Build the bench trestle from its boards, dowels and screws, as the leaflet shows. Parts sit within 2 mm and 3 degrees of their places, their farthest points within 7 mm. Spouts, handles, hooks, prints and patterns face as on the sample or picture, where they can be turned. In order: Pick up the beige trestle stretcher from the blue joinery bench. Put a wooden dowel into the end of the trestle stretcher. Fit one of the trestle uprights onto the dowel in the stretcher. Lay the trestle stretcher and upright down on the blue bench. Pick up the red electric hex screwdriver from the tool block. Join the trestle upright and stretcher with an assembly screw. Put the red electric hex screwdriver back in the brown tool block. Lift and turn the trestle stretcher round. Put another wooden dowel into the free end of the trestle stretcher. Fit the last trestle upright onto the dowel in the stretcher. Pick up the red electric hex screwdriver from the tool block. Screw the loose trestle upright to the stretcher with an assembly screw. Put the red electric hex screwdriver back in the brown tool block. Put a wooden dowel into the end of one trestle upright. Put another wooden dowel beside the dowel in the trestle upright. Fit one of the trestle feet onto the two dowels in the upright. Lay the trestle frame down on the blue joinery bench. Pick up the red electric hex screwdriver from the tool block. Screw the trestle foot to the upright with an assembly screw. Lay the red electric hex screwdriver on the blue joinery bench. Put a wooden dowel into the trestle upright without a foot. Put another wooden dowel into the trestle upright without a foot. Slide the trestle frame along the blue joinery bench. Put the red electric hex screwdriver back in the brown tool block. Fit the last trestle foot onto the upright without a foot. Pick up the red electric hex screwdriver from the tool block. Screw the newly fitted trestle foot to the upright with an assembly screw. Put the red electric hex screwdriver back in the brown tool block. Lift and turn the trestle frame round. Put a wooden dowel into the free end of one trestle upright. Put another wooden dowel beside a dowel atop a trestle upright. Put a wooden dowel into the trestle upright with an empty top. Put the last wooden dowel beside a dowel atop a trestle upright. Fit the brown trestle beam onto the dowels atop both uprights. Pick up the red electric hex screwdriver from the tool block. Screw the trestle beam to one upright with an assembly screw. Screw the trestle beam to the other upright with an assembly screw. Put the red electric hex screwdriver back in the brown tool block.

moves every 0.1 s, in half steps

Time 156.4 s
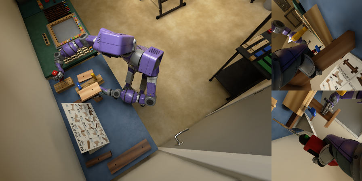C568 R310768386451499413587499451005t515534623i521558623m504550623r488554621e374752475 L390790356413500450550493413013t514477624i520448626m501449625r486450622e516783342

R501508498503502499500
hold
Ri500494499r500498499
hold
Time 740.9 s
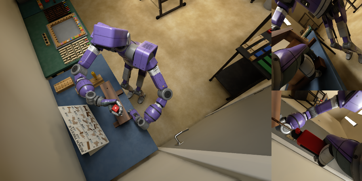C568 R463723298554501416584498554000t514541620i518555621m504545620r488551621e378736385 L477821318471596506549520415038t512479624i519427625m501426625r485425621e543764347

R498514495
R498516495
R497518494i499481492
R497520494
hold
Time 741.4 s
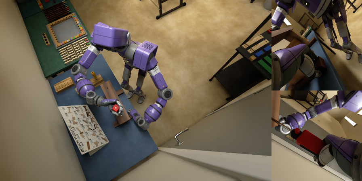C568 R464723299554501416584497554000t515540620i521555621m504545620r488548619e378736385 L477821318471596506548520415038t512479624i519427625m501426625r485425621e543764347

R495522493t507536477m501494498r500499500
R496524491
hold
R495526493t506535478r500502501
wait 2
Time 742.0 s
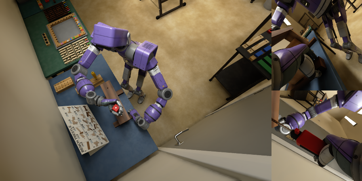C568 R464723299553501416584497553000t515541620i522554621m504546621r488549620e378736385 L477821318471596506549520415038t512480624i519427625m501426625r485425621e543764347

hold
R497514496497506501500i498482492r500499500
R498506499497504501500
R498502499497496501500
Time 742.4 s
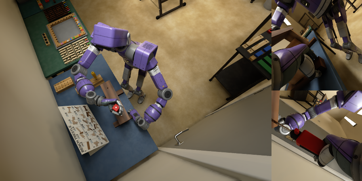C568 R464723299555502416584497555000t515541620i521554620m504546621r488548620e378736385 L477821318471596506548520415038t512479624i519427625m502426625r485425621e543764347

R501500498498488499500r500502501 Lt508450476r501506499
R503500499498486499500 L498506499
R503498499500486500500 L498500499
R500498500500490500500 L498498499
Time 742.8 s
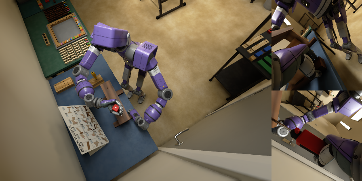C568 R464723300563501422578497563000t515541620i521554620m504546621r488550621e381737383 L477821318472596506548520415038t512480624i519427625m502426625r485425621e544764347

hold
Ri498483493m501493496r500499499
hold
hold
